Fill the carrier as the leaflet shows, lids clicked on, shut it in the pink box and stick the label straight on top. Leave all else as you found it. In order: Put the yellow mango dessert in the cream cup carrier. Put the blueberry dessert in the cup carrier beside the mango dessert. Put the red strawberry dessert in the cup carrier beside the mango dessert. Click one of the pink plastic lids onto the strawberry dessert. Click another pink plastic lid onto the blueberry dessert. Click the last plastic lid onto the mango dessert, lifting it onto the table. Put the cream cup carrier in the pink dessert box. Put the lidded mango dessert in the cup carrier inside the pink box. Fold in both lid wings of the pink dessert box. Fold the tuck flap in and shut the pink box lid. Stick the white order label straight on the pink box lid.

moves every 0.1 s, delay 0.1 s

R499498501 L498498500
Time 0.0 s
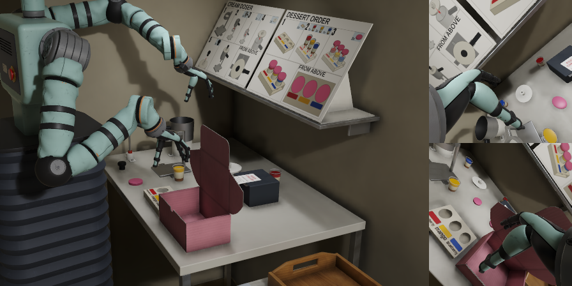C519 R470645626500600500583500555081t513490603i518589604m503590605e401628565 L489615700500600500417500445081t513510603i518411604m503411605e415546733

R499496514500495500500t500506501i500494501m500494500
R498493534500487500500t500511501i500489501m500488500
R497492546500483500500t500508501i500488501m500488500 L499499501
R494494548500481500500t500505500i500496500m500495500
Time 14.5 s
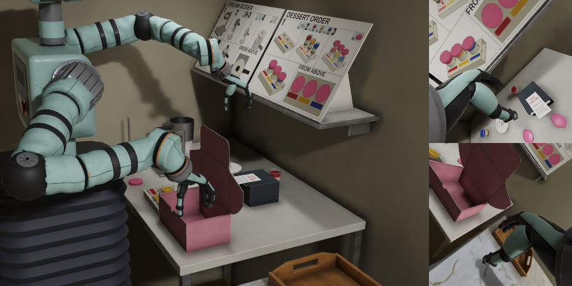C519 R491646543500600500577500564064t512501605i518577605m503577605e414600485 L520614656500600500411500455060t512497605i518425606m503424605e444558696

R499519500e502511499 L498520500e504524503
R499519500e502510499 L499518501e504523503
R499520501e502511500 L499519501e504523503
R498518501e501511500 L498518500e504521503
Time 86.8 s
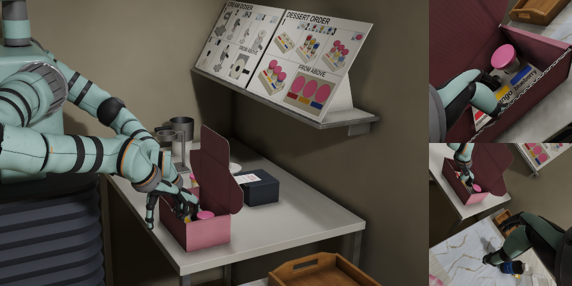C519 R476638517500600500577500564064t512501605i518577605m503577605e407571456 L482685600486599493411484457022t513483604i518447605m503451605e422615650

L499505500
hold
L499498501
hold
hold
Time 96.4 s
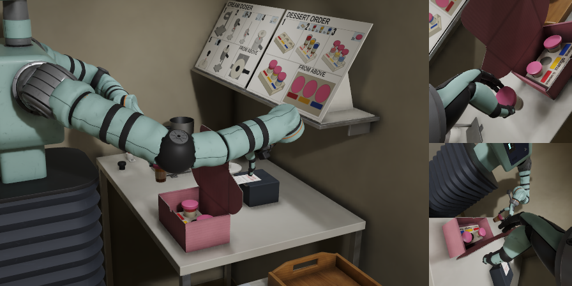C519 R518628575490595529420475554062t512501604i518576605m503577605e482596513 L465651633500600501403500477043t513488605i518433605m503432605e409602692

L529497462e530503463
L529497462e528501461
R498498501 L530498463500500499500e525500459
L530498464e523498458
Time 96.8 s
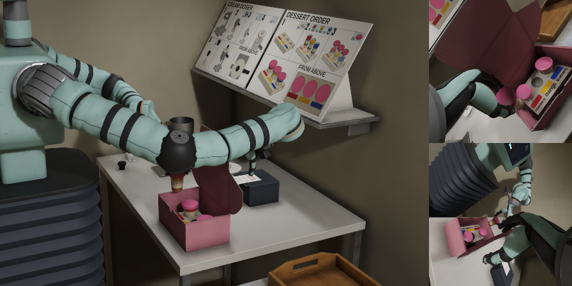C519 R518628574491595529420475554062t513501604i518576605m503577605e482596513 L478651615499600500403499476043t513488605i518433605m503432605e422603674

L528498466e519496460
L516498479
L504498494499499498500
L499498501
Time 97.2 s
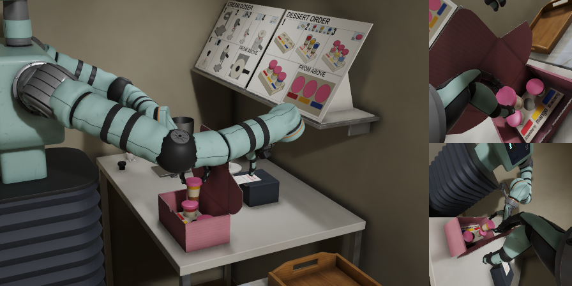C519 R518628574490595529420475554062t513501604i518576605m503577605e482596513 L488651604499600500403499476043t513488605i518433605m503432605e427602663

L498498502
hold
hold
hold
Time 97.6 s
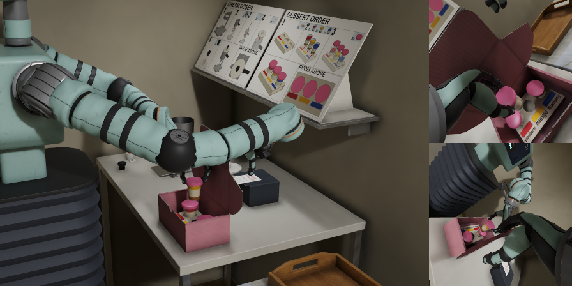C519 R518628574491595529420475554062t513501604i518576605m503577605e482596513 L488651604500600500403500475043t513488605i518433605m503432605e427602663

L501507501
L502516502
L502519502
L502519502
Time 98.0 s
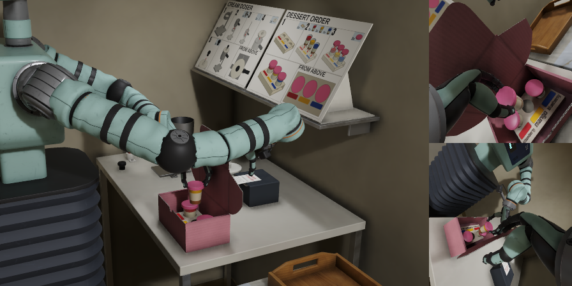C519 R518628574490595529420475554062t513501604i518576605m503577605e482596513 L489656604500600500403500475043t513488605i518433605m503432605e426604662

L501518501
L500516500
L500515501
L499515501
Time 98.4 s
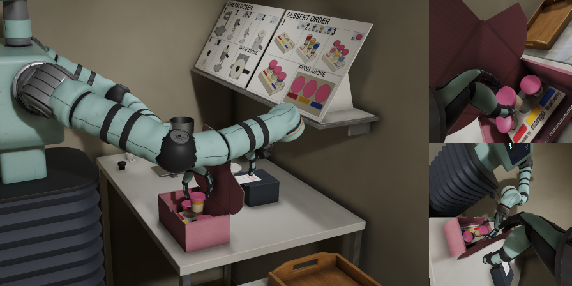C519 R518628574491595529420475554062t513501604i518576605m503577605e482596513 L490665604500600500403500475043t513488605i518433605m503432605e425608659

L499508501
L499501501
hold
hold
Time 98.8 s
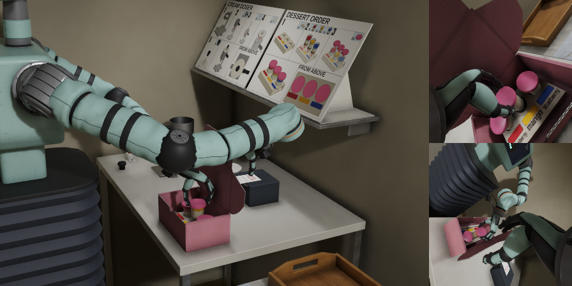C519 R518628574491595529420475554062t513501604i518576605m503577605e482596513 L491668604500600500403500475043t513488605i518433605m503432605e424609659

L498500500
L498501500
L498503500
L498505500e502499498
L498505500
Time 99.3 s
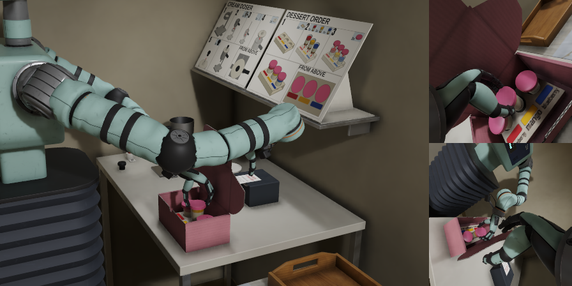C519 R518628574490595529420475554062t513501604i518576605m503577605e482596513 L490670604500600500403500475043t513488605i518433605m503432605e425609658

L498505501
L498506501
L498506500
L497505500
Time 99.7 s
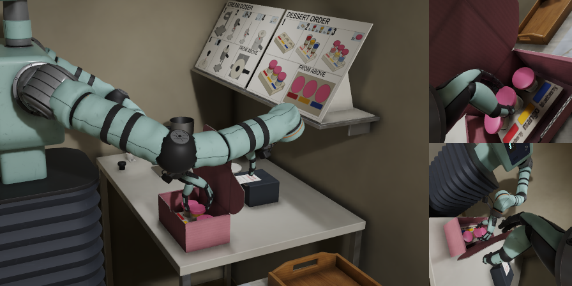C519 R518628574491595529420475554062t513501604i518576605m503577605e482596513 L490673604500600500403500475043t513488605i518433605m503432605e424610657

L497504500
Lt500476495m502509498
hold
hold
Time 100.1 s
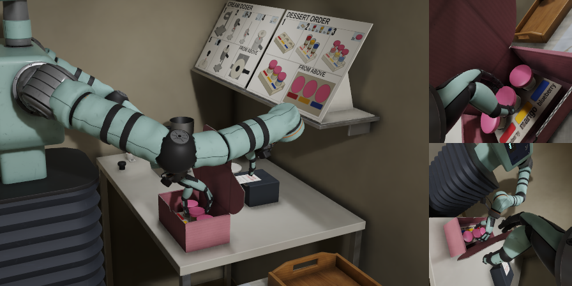C519 R518628574491595529420475554062t513501604i518576605m503577605e482596513 L490675604500600500403500475043t512488605i518433605m503432605e424611657

hold
Lt501482497i499512498m500507499
Lt500494500i499504500m500503500
Lt500501500i500499500m500499500
Lt500501500i500499500m500499500
